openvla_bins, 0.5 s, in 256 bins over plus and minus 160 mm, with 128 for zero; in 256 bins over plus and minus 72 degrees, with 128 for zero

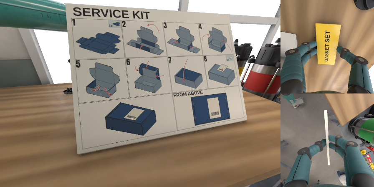R 514 24 113, 0 86 51, 33 -48 81, 0, tips 0 -8 144, 12 9 146, -12 9 145. L -165 -16 441, 0 90 43, -37 -40 84, 51, tips 0 33 145, 12 -34 147, -12 -34 147. Base. Head -1 26. Camera 196, 0 -90 -44

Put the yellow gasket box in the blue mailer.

128 128 128 128 128 128 0 128 128 128 128 128 128 128 128 128 119 64 95 128 128 128 73 128 128 128 128 128 128 128 128 128 128 128 128 128 128
